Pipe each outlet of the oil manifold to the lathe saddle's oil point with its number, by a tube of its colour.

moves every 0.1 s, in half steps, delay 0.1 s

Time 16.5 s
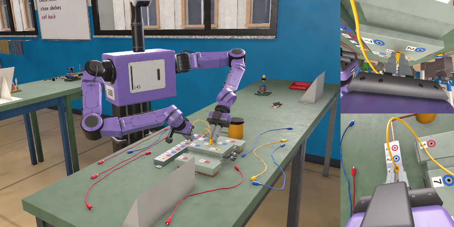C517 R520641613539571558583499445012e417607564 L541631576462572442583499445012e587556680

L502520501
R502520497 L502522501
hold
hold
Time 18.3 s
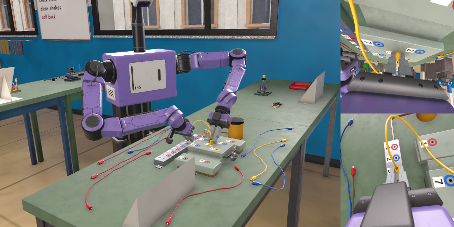C517 R520642613538572558583500445012e417606563 L541632576462573443583500445012e587556679

L497498501500500500500
hold
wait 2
R498498499500500500515 L497498501500500500515
hold
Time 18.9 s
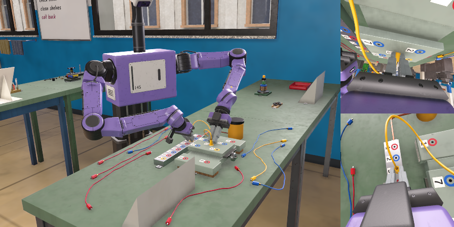C517 R520642613538573557583500445012e417606563 L541632576462573443584500445012e587555679

hold
hold
R499498497 L503498502
R494490491 L508490510
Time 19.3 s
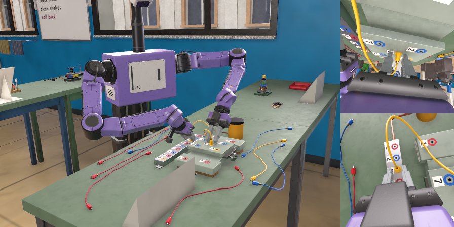C517 R520642613538573557583500445027e417606563 L541632577462573443583500445027e587555679

R486476481501502503500 L513474520501502498500
R476458467505508508500 L520456535503502495500
R470440461510514514500e474468474 L528438542507502493500
R469422463516520520500e474460471 L534424539512502489500
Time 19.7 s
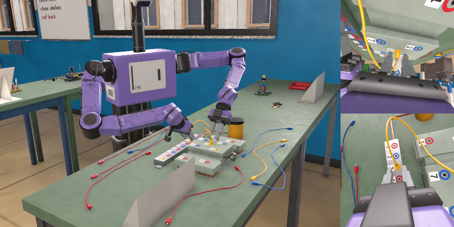C517 R518638610538573557582502443027e415603561 L543628580463574444583500444027e587554684

R469412470520524525500e479454470 L537420531517504485500
R472408477523526527500e485448469 L539430525518504483500
R472414484525528528500e484450473 L539450521518504483500
R474430488524528530500e484456477 L541470517519504482500
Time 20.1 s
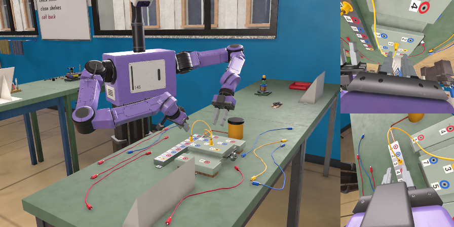C517 R512623604536572560572519433027e411595555 L549614586468581451582498443027e586550692

R477446492522528529500e482464484 L542482513519504482500
R477462495522528529500e482472488 L543494511519504482500
R476474496522528529500e477478492 L542502508518504483500
R476484496522528529500 L542508508518504483500
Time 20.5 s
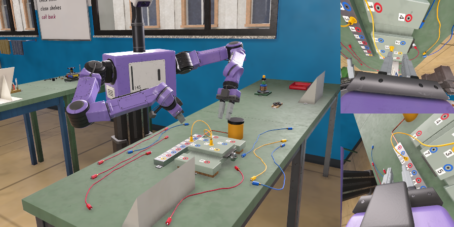C517 R508612602534570563554541426027e408588552 L557610589477589462580495441027e585546691

R476490496523528527500 L542510508516504482500
R475494498523528527500 L542514508518504480500
R477496499523530527500 L542516508518504480500
R477500499520530528500 L542518508519502482500
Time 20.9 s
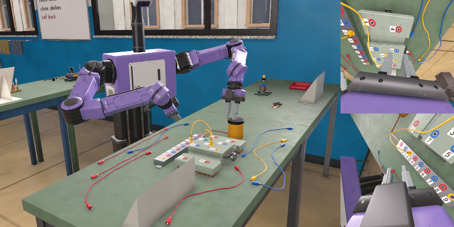C517 R503609601534566567528561426027e401584551 L566612591487596474578493437027e585542686

R478502497520530528500e472494503 L542518506518502483500e499494473
R477504499520528528500e471498505 L542518506516504482500
R478504497523530527500 L543520507516504482500
R478506500521530526500 L542520508516504482500
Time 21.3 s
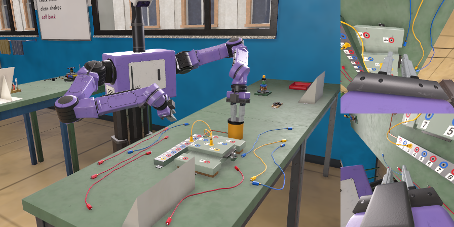C517 R499609601535564568505571430027e397583551 L572615592496599484576492435027e585541682

R477506499521530526500 L542520508516504482500
R478508497520530528500 L542520508518504480500
R478508497521530526500 L542518506518504480500
R478510497521530526500 L542518506519502482500
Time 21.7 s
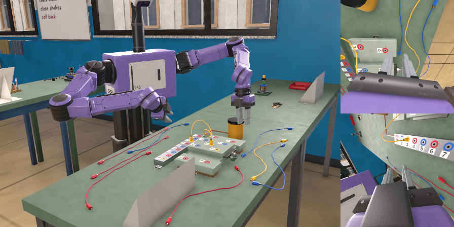C517 R495610600538561570480579442027e391581552 L580619594507600494573491433027e584540677

R478510497521530526500 L543518507518502483500
R478512497521530526500e466496511 L542520508516504482500
R478514497521530526500e465498513 L542520508516504482500
R478516497521530526500e465496513 L542518508516504482500
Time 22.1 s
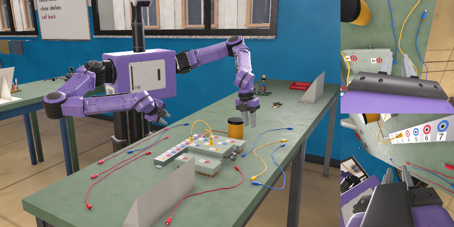C517 R491612600542558570457580459027e385579553 L588622595518598506571491430027e583539671

R477518495521530526500e465492513 L542516508516504482500
R477520495522530524500e466494516 L542518508516504482500
R477522495522532524500 L542518508518504480500
R477524495522532524500 L542518508519502482500
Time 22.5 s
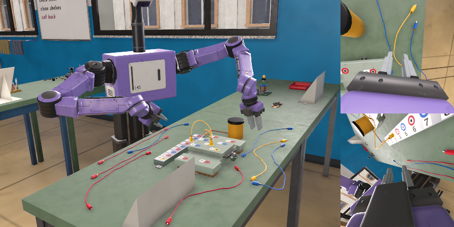C517 R487616599546556569438576480027e379578556 L596625597529595516568491427027e581539665

R477524495522532524500 L542516508516504482500e492512468
R477526495522530524500 L541516510516504482500e493514471
R480526494522530524500 L541514510516504482500e493516474
R480526494522530524500 L541514510516504482500
